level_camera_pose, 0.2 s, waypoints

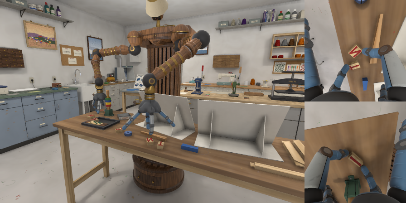R -513 409 1537, 1 100 0, 99 -1 13, 60, tips 0 -40 179, 146 0 157, 0 40 178, -144 0 160. L -15 347 872, -1 100 0, -19 0 98, 63, tips 0 41 179, 146 0 157, 0 -41 179, -146 0 157. Base. Camera 1236, 0 20 98, 100 0 0
R372602634501600500599499513060t500500500i500500500m500500500r500500500 L496587468499600500481500598063t500500500i500500500m500500500r500500500 B500500500

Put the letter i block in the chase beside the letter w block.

R372603634501600501599499512061m500501500r498500498 L496587468499600500482500598063r499500499
